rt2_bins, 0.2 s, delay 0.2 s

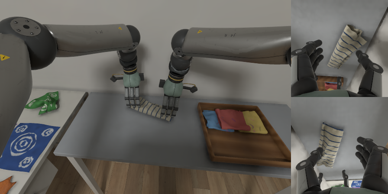R 615 -51 96, 0 11 -99, -100 1 0, 89, tips 0 -54 145, 23 53 146, 0 53 147, -23 53 147. L 661 102 93, -2 -10 -99, 100 -1 -2, 90, tips 0 54 145, 23 -53 147, 0 -53 147, -23 -53 147. Base. Camera 141 8 553, 75 7 -66, 9 -100 0

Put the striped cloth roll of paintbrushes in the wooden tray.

0 128 130 127 128 128 128 74 128 128 128 128 128 128 128 128 128 128 128 128 129 128 128 128 129 128 72 128 128 128 128 128 128 128 128 128 128 128 128 128 128 128
